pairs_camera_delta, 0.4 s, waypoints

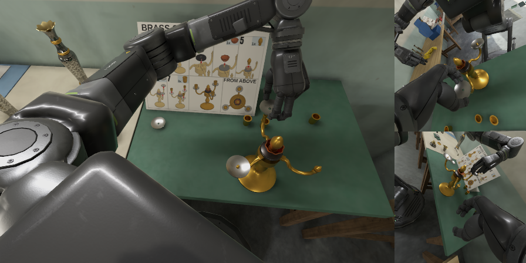R 417 145 353, 2 52 85, -68 -62 40, 34, tips 14 23 124, 24 71 125, 7 71 125, -10 40 66, -21 39 59. L 188 -66 498, 2 52 85, -15 -84 52, 45, tips 15 -17 124, 24 -76 126, 6 -77 125, -10 -42 56, -22 -42 51. Base. Head 35 57. Camera 609, -2 -52 -85

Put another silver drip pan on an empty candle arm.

R: position x=+0 y=+0 z=+0 rotation rx=+0.0 ry=+0.1 rz=+0.0 grip=-1 thumb thumb_x=+0 thumb_y=+0 thumb_z=+0 index index_x=-1 index_y=+0 index_z=+0 middle middle_x=+0 middle_y=+0 middle_z=+0 ring ring_x=+0 ring_y=+0 ring_z=+0 little little_x=+0 little_y=+0 little_z=+0 | L: position x=-2 y=+0 z=+1 rotation rx=+0.0 ry=+0.1 rz=+0.0 grip=-15 thumb thumb_x=+2 thumb_y=-33 thumb_z=-9 index index_x=-2 index_y=+17 index_z=-3 middle middle_x=+0 middle_y=+17 middle_z=-5 ring ring_x=+0 ring_y=+0 ring_z=+0 little little_x=+0 little_y=+0 little_z=+0 | base forward=+0 left=+0 turn_left=+0.0
